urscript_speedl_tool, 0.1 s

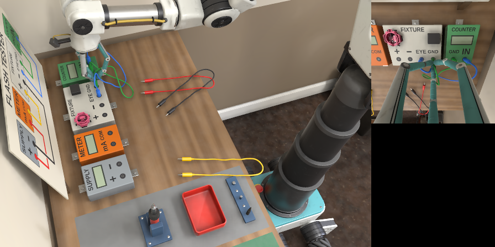R -250 889 752, -1 100 -1, 18 1 98, 2, tips 0 -5 201, 7 4 200, -7 5 200. Base. Camera 981, 4 84 55, 100 -5 0

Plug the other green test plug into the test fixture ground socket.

speedl(in_tool([-0.001, -0.002, 0.036, 0.00, 0.00, 0.00]), a=5)
rq_move(255)
set_thumb([0.000, -0.028, -0.003])
set_index([-0.016, -0.009, -0.006])
set_middle([0.015, -0.010, -0.006])
set_base([0.000, 0.000, 0.00])
